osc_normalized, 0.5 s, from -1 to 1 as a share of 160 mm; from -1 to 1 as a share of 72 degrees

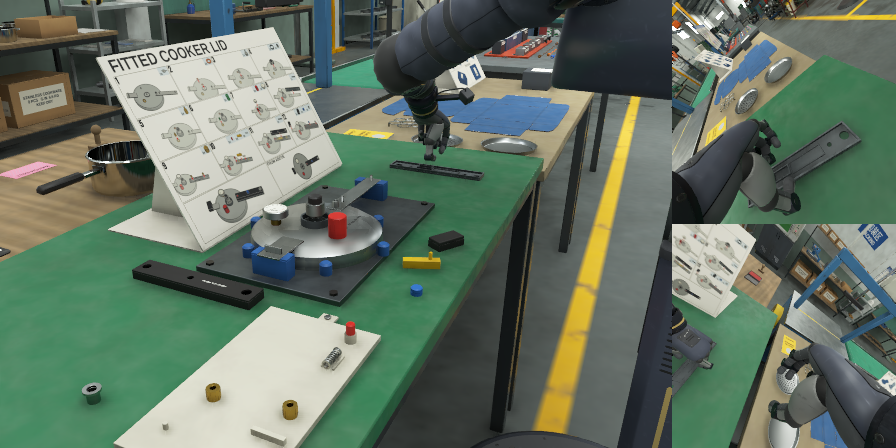R 419 -436 312, 0 0 -100, 100 0 0, 40, tips 15 19 124, 24 75 125, 6 74 125, -10 40 66, -21 39 60. L 461 -247 33, 0 0 -100, -13 99 0, 30, tips 16 -16 108, 16 -78 108, 6 -43 74, -10 -40 66, -21 -39 60. Camera -139 1004 457, 53 -75 -39, -82 -58 -1

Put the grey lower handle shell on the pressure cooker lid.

[0.000, 0.000, 0.000, 0.000, 0.000, 0.000, 0.15, 0.000, 0.000, 0.000, 0.000, 0.000, 0.000, 0.000, 0.000, 0.000, 0.000, 0.000, 0.000, 0.000, 0.000, 0.000, 0.002, -0.003, -0.198, 0.000, 0.000, 0.000, 0.38, 0.000, 0.000, 0.000, 0.000, 0.000, 0.000, 0.000, 0.000, 0.000, 0.000, 0.000, 0.000, 0.000, 0.000, 0.000]
